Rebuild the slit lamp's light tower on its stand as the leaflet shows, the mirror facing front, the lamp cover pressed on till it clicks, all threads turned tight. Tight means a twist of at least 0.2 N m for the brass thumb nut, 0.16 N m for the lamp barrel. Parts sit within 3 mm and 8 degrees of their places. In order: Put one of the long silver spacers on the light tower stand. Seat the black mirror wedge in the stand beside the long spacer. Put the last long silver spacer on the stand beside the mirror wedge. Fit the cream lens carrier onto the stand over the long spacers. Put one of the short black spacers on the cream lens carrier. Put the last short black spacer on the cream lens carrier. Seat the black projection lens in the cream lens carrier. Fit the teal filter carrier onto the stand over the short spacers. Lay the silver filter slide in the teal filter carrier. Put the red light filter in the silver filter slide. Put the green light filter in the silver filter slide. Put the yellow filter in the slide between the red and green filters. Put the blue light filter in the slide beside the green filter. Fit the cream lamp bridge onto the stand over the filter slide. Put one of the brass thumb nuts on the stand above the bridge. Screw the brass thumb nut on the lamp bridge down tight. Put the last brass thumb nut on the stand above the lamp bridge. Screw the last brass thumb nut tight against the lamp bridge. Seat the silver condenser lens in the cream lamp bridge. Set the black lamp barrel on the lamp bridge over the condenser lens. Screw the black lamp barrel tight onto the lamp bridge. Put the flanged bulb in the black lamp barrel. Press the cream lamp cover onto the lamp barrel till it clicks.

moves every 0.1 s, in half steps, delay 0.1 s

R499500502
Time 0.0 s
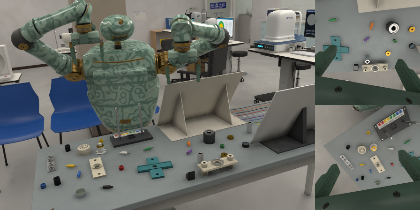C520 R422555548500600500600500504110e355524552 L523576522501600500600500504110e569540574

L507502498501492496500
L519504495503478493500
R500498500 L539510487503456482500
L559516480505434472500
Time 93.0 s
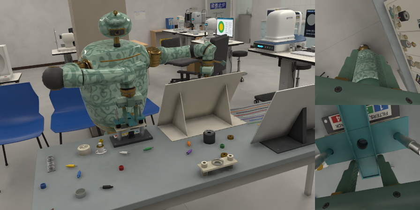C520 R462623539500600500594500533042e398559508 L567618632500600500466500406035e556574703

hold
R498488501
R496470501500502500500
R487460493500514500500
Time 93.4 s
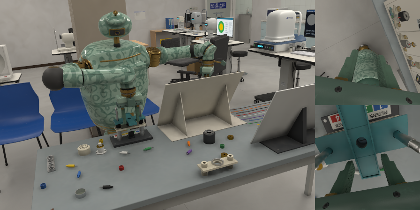C520 R462623538500600500595500533050e398559508 L567618632500600500466500406035e556574703

R475462483500532500500
R454474472500554500500
R437488457500574500500
R425504446500588500497
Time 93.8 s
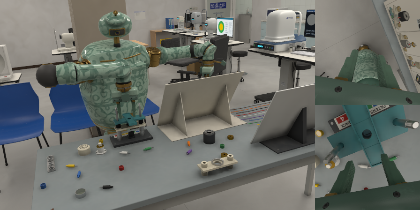C520 R457616535500600500599500511050e390557509 L567618632500600500466500406035e556574703

R420516443500596500500
R418524442500598500500
R413528443500598502500
R410530446501596502500
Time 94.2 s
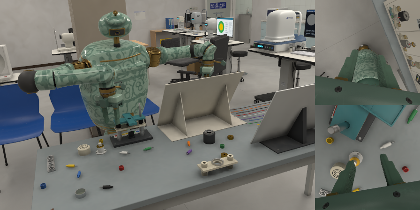C520 R439619522501600500580499440047e365564514 L567618632500600500466500406035e556574703

R405532451500596500500
R402532457500596500500
R400532464500596502500
R400532471501596502500
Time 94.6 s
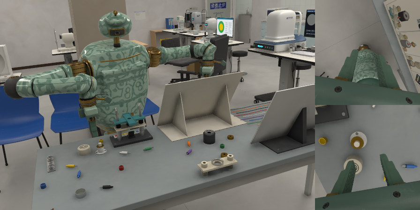C520 R422625513501600500531500405047e350570522 L567618632500600500466500406035e556574703

R401532475500596502500
R403532477500596502500e437524571
R404530478500596502500e446526569 Le500506498
R407530475502596500500e455524563
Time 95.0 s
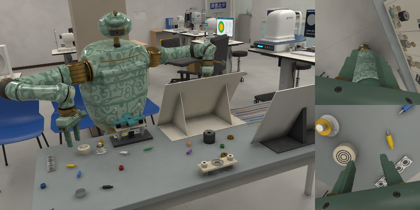C520 R401631508500600500463500407047e335575536 L567617632500600500466500406035e556574703

R410530471502592500500e465520557 Le498500500
R424526475500578502500
R447518480500556502500
R470510488500532502500
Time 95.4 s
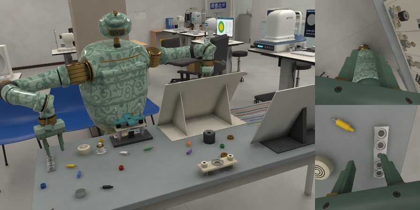C520 R383637503501600500414501449047e327579548 L566617632500600500466500406035e556575703

R487504495500514500500
R496500499
hold
hold
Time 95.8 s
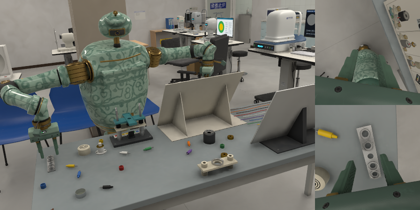C520 R379639502500600500407500462047e326580550 L567617632500600500466500406035e556575703

hold
R495516505
R490534508
R490544508
R492544506e499512504 Le500498500
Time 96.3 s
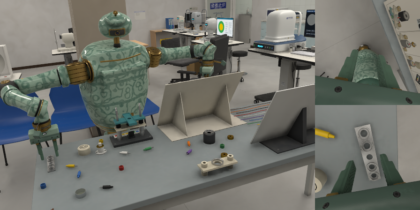C520 R378642502500600500408500462047e326580551 L567618632500600500466500406035e556575703

R497532503500502502500
R500520500
R500508500498500500500
hold
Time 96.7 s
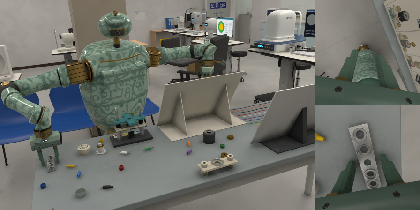C520 R377649503499600500407499463047e326581551 L567617632500600500466500406035e556574703

hold
R500500500500500500460
R500500500500500500460
R500500502500500500460
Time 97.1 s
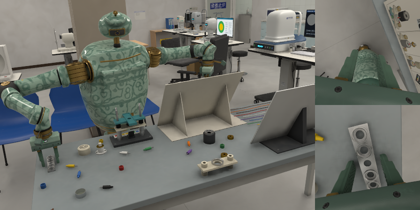C520 R377650503500600499407499462045e326581551 L567617632500600500466500406035e556574703

R500500502500500500490
R500500502500500500490
R500500500500500500490
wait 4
R501480502
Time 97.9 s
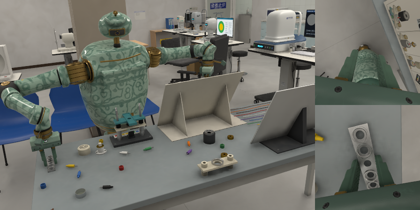C520 R377650503499600499407499462029e326581551 L567618632500600500466500406035e556575703

R507458504
R528438511
R553426520502500500500
R580422524
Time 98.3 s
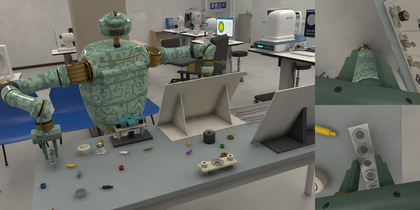C520 R381640504499600499407499462029e326580551 L567617632500600500466500406035e556575703

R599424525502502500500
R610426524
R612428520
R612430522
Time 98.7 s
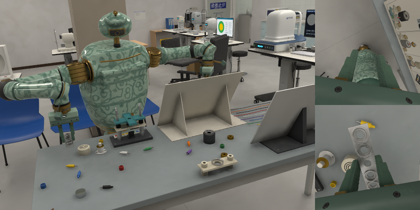C520 R401625509499600499407499463029e334575538 L567618632500600500466500406035e556575703

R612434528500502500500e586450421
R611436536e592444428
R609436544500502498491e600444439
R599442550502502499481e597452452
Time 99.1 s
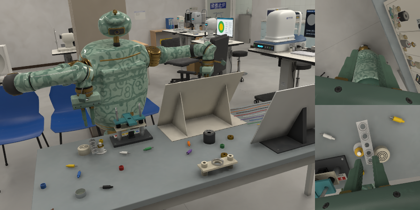C520 R424612515499600499407499464019e351566521 L567618632500600500465500406035e556574703

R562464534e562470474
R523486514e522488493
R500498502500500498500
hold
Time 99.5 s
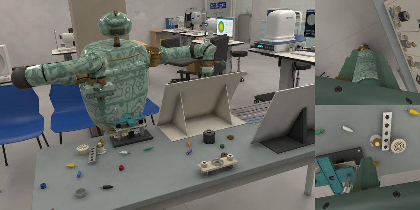C520 R435605520500600500406500465000e365559515 L567618632500600500466500406035e556574703

hold
R496512493506502500540
R489530479516504502540
R479558460528508503528
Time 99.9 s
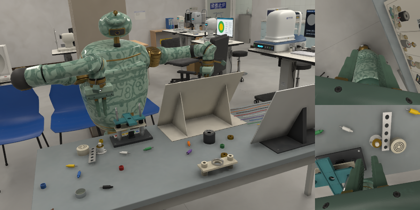C520 R434607519500600503406501466031e364559515 L567618632500600500466500406035e556574703

R472576446538510503500
R466588438542512504500
R465590433544512507500
R467590434544512507500
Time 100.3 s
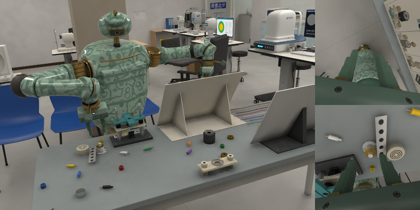C520 R428623508497595531404506474044e362566515 L567617632500600500466500406035e556574703

R471584437542510506500
R477564453530506505500
R483540469519504505500
R491518485
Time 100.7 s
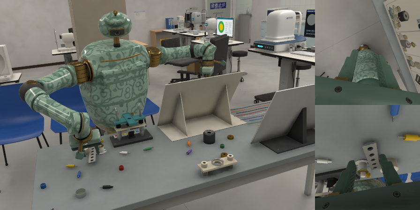C520 R423639497496583556402508481044e371572511 L567618632500600500466500406035e556574703

hold
R500500500
hold
R500502502
R499512512500500498500
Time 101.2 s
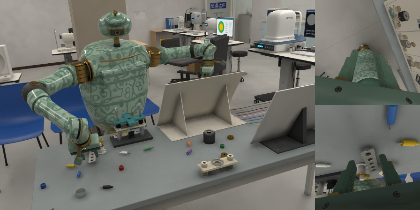C520 R422640496495582557402507482044e374574510 L567618632500600500466500406035e556574703

R497524522501500496500
R496530526501500494500
R496530526
R499522520
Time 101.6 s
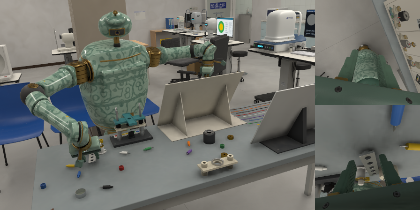C520 R422645500498582558402510482044e372576511 L567618632500600500466500406035e556574703

R499514512
R499506506
hold
hold
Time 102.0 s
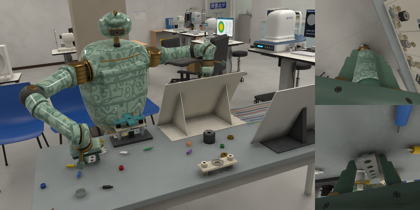C520 R421648502498582558402510482044e370577512 L567618632500600500466500406035e556574703

R500500500500500500460
R500500500500500500460
R500500502500500500460
R500500502500500500490
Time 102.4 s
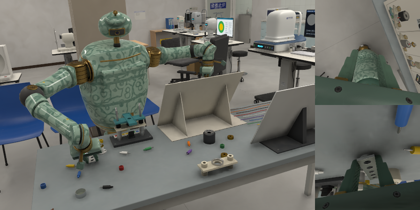C520 R421648502498581558402510482029e370577512 L567618632500600500466500406035e556574703

R500498500500500500490
R500498500500500500490
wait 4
R500484500 L482492489497494503512
R502464500 L461484476493484511500
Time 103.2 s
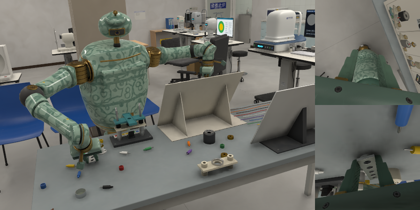C520 R421648502498581558402510482029e370577512 L567618632500600500466500406035e556574703

R503442497500500498500 L433472454489472520500
R505424497501496494500e491464504 L411462436485462525500
R513408514506486477500e480468507 L398456423486456531500
R526398537511472455500e470480511 L395454418485456535500
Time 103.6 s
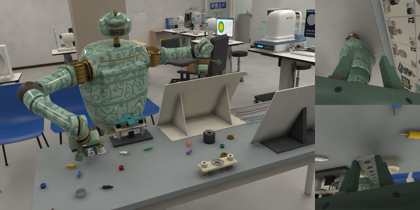C520 R422637501499582558402512481029e368573512 L554612623489599492484490402047e558575698

R537396559515460434500e461492517 L396454412488456538500
R544394571514454419500e460496519 L399452409490456541500
R546392578510454410500e457496522 L400450407491458543500
R546390580505458406500 L399450409493460544500
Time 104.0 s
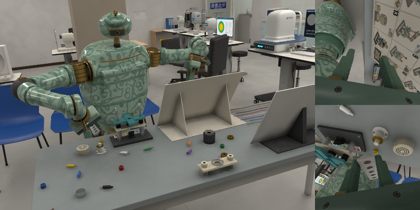C520 R429616512516574566424552461029e361570515 L533603605469592477519482404047e563577685

R546390578501462405500 L399452409496460542500
R544390577499466405500 L399452411497462543500
R542388577494470402500 L396452414499466545500
R542388577490474401500 L393452419500468548500
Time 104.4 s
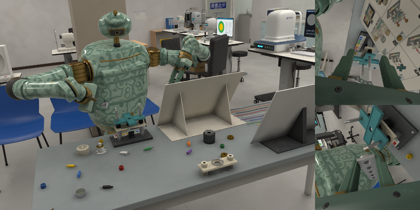C520 R440591529542551575493584446029e353570520 L510592584450578462553492415047e566578662

R542390572487480404500 L391452425502470548500
R539396568488486410500 L388452430503472546500
R528420552489492429500 L384450438504472549500
R518446534494496451500 L379450449506474551500
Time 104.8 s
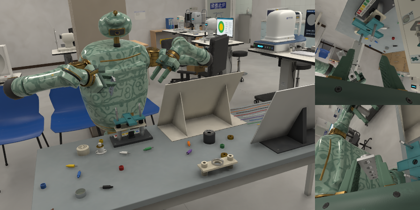C520 R448572542555530578547566441029e351570522 L490584570438563453567512427047e564579648

R510472517498498475500 L378450461508478551500
L383452474506482549500
L408462487505486538500
L437472495503490528500
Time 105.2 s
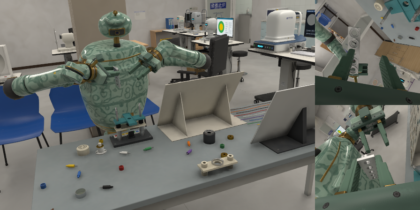C520 R450565547559519578561552441029e350570522 L465574561428543445569540440047e559579631

L469484498
L489494501500500506500
L500498502500500502500
hold
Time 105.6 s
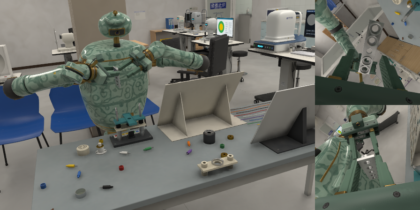C520 R450565547559519578561552441029e350570522 L457571561426535443566549444047e556579625

hold
L489504485
L478510472500500498500
L471514468
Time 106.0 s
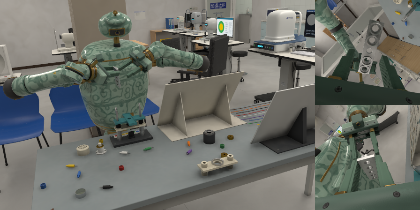C520 R450565547559519578561552441029e350570522 L457571560426535443566549444047e555580625

L472512472
L478508482
R500498502 L486506490
L493504496
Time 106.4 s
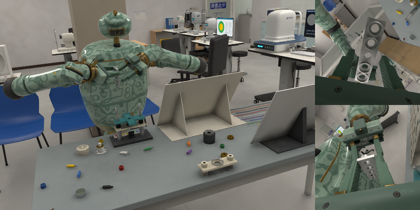C520 R450565547559519578561552441029e350570522 L451574554426535443567549444047e551580618

hold
hold
L500498502500500500460
L500498502500500500460
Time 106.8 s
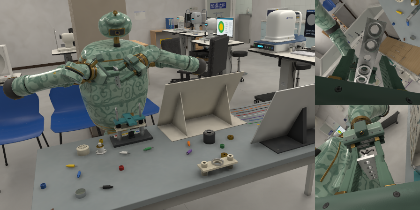C520 R450565547559519578561552441029e350570522 L450574553426535443567549444047e550581617

L500498500500500500460
L500500500500500500490
L500500500500500500490
L500500502500500500490
hold
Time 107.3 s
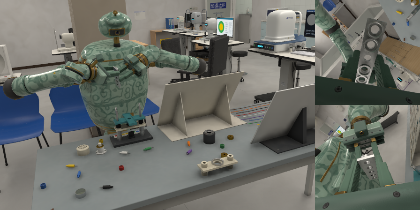C520 R450565547559519578561552441029e350570522 L450574553426535443567549444029e550581617

hold
hold
hold
R500498502500500500517
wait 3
